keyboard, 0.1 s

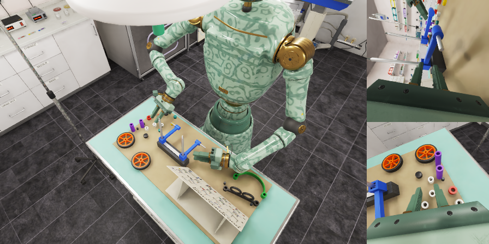R -174 884 727, -57 70 -43, -60 0 80, 31. L 40 887 498, -95 14 27, 12 99 -10, 24. Base. Camera 958, -2 78 62, 100 2 0

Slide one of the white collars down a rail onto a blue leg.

R> a3 f5 L> d6 r1 s5 k3 e2 l1 z6
